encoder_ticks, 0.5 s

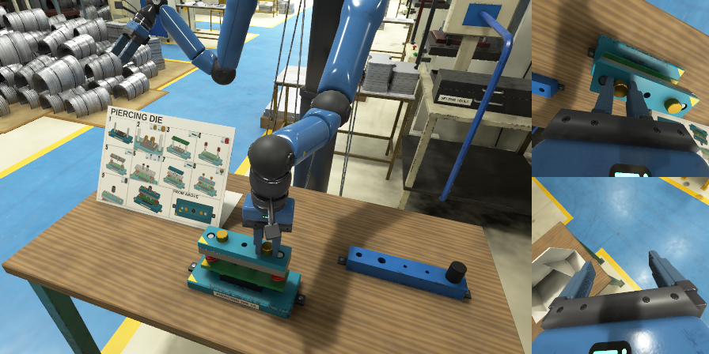R joints 59 9 132 32 -103 152, 403 -530 353, 70 -16 -70, -23 -97 0, 94. L joints 12 30 72 0 -102 -159, 601 324 149, 0 0 -100, 53 -85 0, 25. Torso joints 832. Base. Camera 960 608 650, -63 -52 -57, -65 76 3
2720,2156,3546,2414,874,3782,94,2182,2389,2871,2048,884,234,25,832,0,0,2048

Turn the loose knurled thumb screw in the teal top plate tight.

2719,2155,3547,2413,874,3783,94,2184,2388,2870,2049,886,184,0,832,0,0,2048
